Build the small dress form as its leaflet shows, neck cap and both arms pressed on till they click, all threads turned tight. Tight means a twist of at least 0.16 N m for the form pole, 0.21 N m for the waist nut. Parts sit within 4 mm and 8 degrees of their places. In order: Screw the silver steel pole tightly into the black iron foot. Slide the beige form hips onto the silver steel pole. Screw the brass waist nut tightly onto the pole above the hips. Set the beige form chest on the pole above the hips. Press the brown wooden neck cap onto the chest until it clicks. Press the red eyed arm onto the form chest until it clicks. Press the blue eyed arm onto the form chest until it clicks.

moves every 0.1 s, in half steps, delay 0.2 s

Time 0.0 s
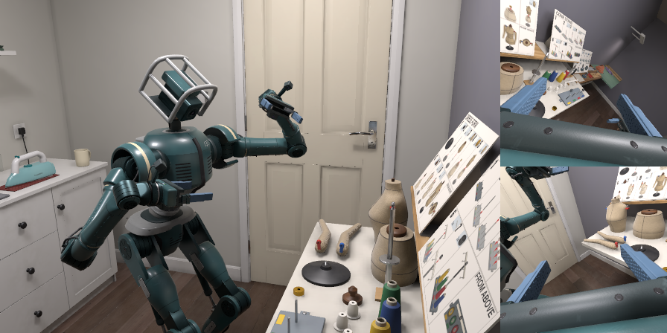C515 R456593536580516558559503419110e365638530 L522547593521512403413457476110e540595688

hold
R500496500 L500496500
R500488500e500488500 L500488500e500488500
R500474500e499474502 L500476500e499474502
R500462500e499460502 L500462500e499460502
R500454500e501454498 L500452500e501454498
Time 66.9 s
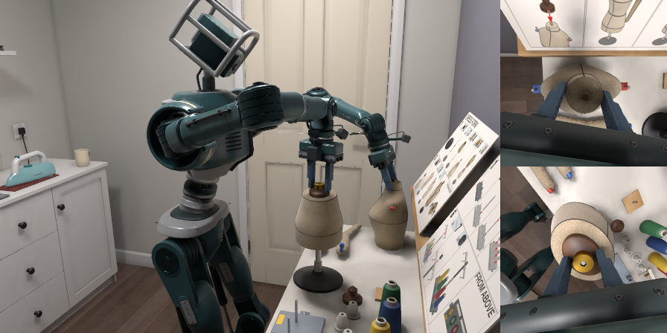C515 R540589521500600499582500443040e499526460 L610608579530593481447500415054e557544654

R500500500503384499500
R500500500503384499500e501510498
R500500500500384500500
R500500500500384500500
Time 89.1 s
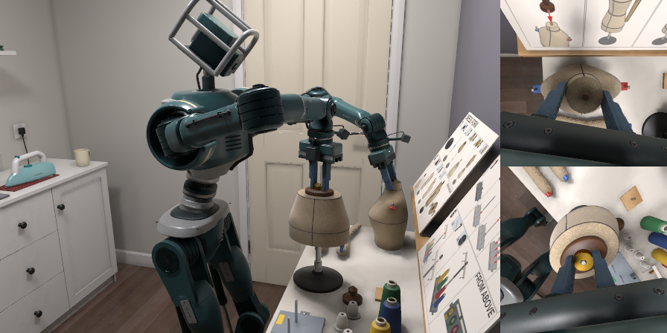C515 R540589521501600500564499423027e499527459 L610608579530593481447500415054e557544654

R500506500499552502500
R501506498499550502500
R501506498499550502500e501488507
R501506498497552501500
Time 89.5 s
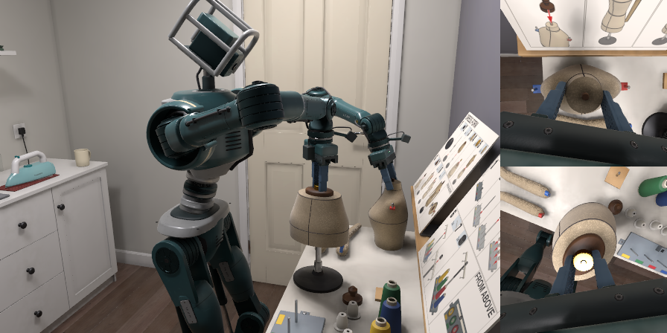C515 R540589521501600500525500403027e499525460 L610608579530593481447500415054e557544654

R501506498497550501500
R501506498499550502500
R501506498497552501500
R501506498497552501500
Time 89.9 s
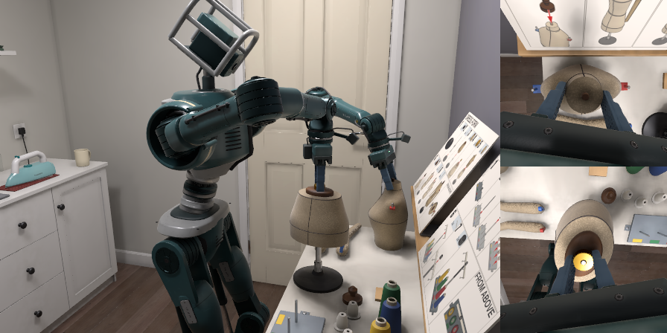C515 R540589521500600500491500400027e498523460 L610608579530593481447500415054e557544654

R501508498497550501500
R501508498497550501500
R501508498499550502500
R501508498499552502500
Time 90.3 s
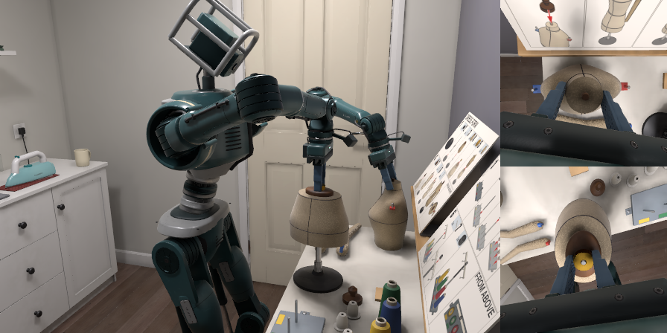C515 R540589522500600500458500409027e498522461 L610608579530593481447500415054e557544654

R501508498497550501500e500486509
R501508498496550503500e502484513
R501508498496552503500
R502508496499552502500
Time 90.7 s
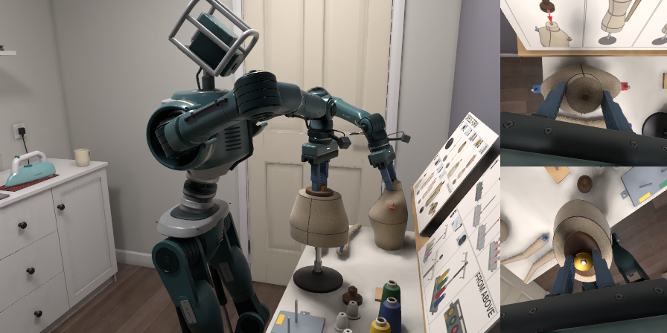C515 R540589522501600500429501429027e498520462 L610608579530593481447500415054e557544654

R499508497499550502500
R501508498497552501500
R501508498497548501500
R499508497499532502500
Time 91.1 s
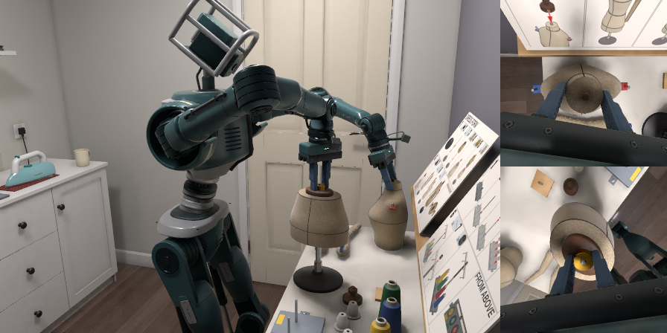C515 R540589522500600500409500458027e497517463 L610608579530593481447500415054e557544654

hold
hold
R501504498499502502540
R501500498499502502540
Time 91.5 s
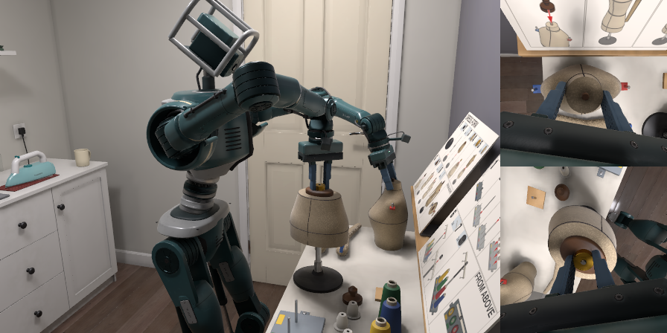C515 R540589522501600500402501479027e497516463 L610608579530593481447500415054e557544654

R501498498499502502540
R502498501502500501500
R499494502502494501500
R499494502500480500500
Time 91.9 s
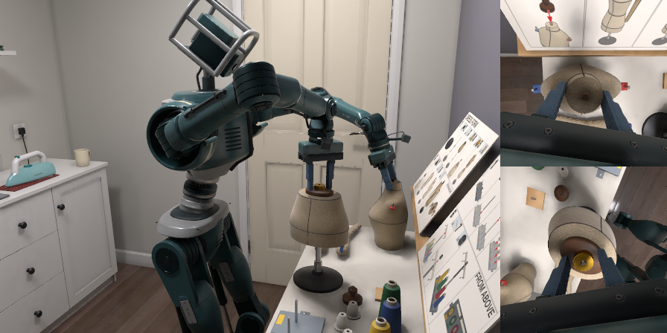C515 R540589521500600499402500479048e497516464 L610608579530593481447500415054e557544654

R500496500500444500500
R500498500502408501500
R501500498503390499500e503520490
R501500498501388498500
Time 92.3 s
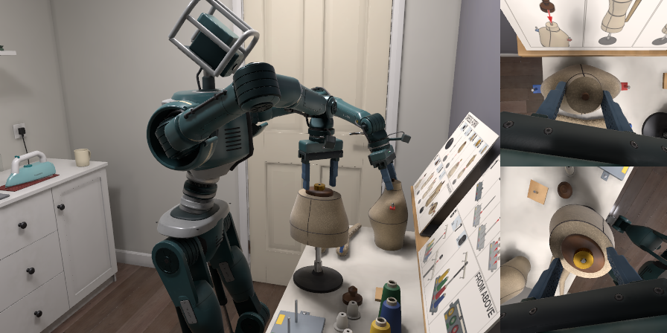C515 R540588522500600500408500461070e497517463 L610608579530593481447500415054e557544654

R500500500501388498500
R500502500502386501500
R500502500502388501500
R500500500501388498500
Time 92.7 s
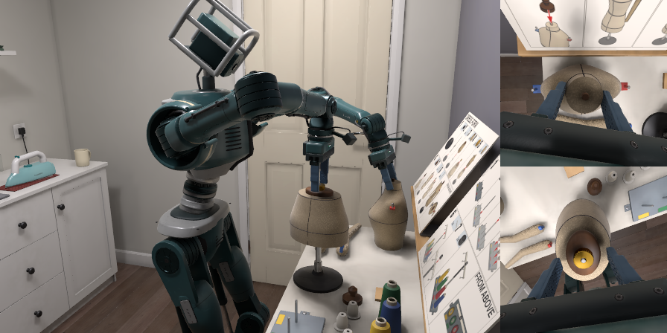C515 R540588522500600500464500407070e498521461 L610608579530593481447500415054e557544654

R500500500501386498500e502514496
R500500500500388500500
R502500501502386501500
R502500501502386501500
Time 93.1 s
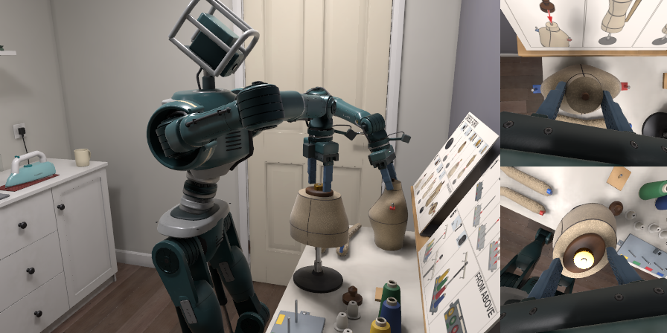C515 R540588521500600500544500410070e499526459 L610608579530593481447500415054e557544654

R500500500502388501500
R500500500501388498500e502512496
R500500500503386499500
R500500500502386501500
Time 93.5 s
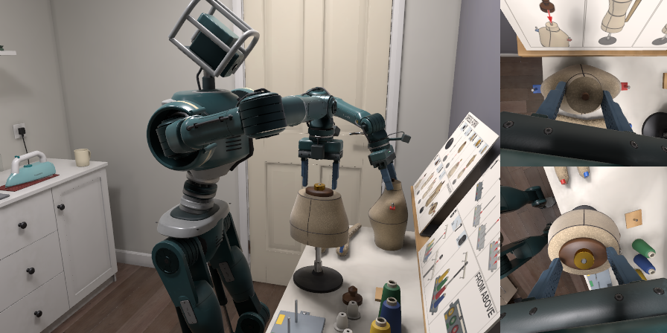C515 R540588522500600500596500471070e500530459 L610608579530593481447500415054e557544654

R500502500500386500500
R500502500501394498500e501512498
R500506500502422501500
R500510500500456500500
